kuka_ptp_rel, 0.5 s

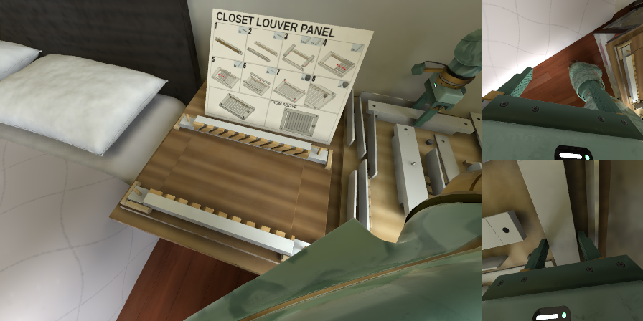R joints -53 98 25 46 143 -77 -67, 326 -756 819, 0 0 -100, 70 -72 0, 57. L joints 120 -23 71 107 -62 -140 -37, 392 413 1134, 0 0 -100, 0 -100 0, 110. Torso joints 256. Base. Head -28 56. Camera 164 -34 1278, 49 -26 -83, -47 -88 0

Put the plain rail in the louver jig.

R: PTP_REL {A1 -1.48, A2 0.58, A3 0.02, A4 -0.55, A5 1.29, A6 0.65, A7 -0.77}
R: GRIP(17.5)
